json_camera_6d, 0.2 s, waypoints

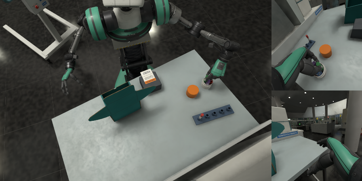R -406 -13 1164, 48 85 22, -61 50 -62, 96, tips 15 -12 123, 21 106 124, 4 106 125, -13 107 122, -28 104 102. L 451 -89 1102, -14 35 93, 32 -87 37, 4, tips 15 -33 124, 16 -59 125, 7 -45 63, -10 -43 56, -22 -41 51. Base. Camera 1099, -9 -44 -89
{"right": {"position": [-0.406, -0.013, 1.164], "rotation": [0.633, -0.167, -0.756, -0.605, 0.502, -0.618], "gripper": 0.096, "thumb": [0.015, -0.012, 0.123], "index": [0.021, 0.106, 0.124], "middle": [0.004, 0.106, 0.125], "ring": [-0.013, 0.107, 0.122], "little": [-0.028, 0.104, 0.102]}, "left": {"position": [0.451, -0.089, 1.102], "rotation": [-0.938, -0.347, -0.011, 0.318, -0.871, 0.375], "gripper": 0.004, "thumb": [0.015, -0.033, 0.124], "index": [0.016, -0.059, 0.125], "middle": [0.007, -0.045, 0.063], "ring": [-0.010, -0.043, 0.056], "little": [-0.022, -0.041, 0.051]}, "base": [0.000, 0.000, 0.000]}

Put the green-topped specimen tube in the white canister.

{"right": {"position": [-0.406, -0.013, 1.164], "rotation": [0.633, -0.167, -0.756, -0.605, 0.502, -0.618], "gripper": 0.096, "thumb": [0.015, -0.012, 0.123], "index": [0.021, 0.106, 0.124], "middle": [0.004, 0.106, 0.125], "ring": [-0.013, 0.107, 0.122], "little": [-0.028, 0.104, 0.102]}, "left": {"position": [0.452, -0.084, 1.111], "rotation": [-0.938, -0.346, -0.010, 0.317, -0.871, 0.375], "gripper": 0.000, "thumb": [0.017, -0.045, 0.121], "index": [0.018, -0.049, 0.122], "middle": [0.007, -0.045, 0.063], "ring": [-0.010, -0.043, 0.056], "little": [-0.021, -0.041, 0.052]}, "base": [0.000, 0.000, 0.000]}
